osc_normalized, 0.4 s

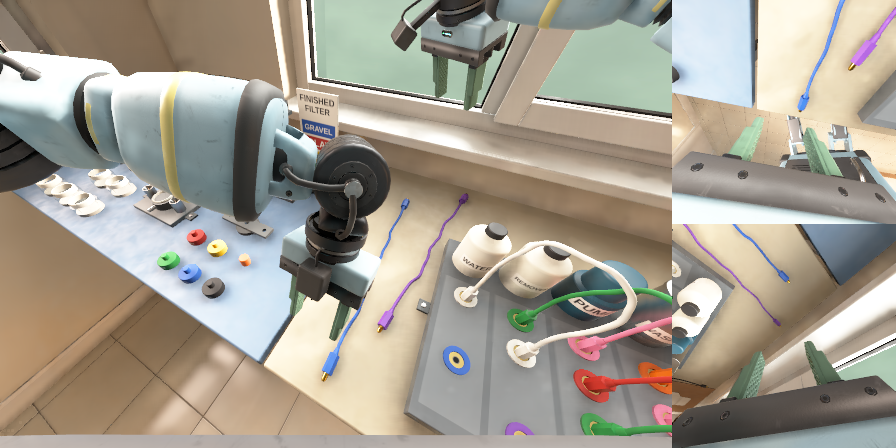R 665 -212 294, 20 -35 -91, 88 48 0, 56. L 341 28 112, -34 20 -92, -49 -87 -1, 56. Base. Head 0 48. Camera 226 0 436, 67 0 -74, 0 -100 0

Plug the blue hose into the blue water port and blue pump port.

[0.098, 0.103, -0.242, -0.171, -0.119, 0.311, -0.02, -0.142, -0.092, -0.054, 0.093, 0.175, 0.018, -0.02, 0.000, 0.000, 0.000, 0.000, 0.000]
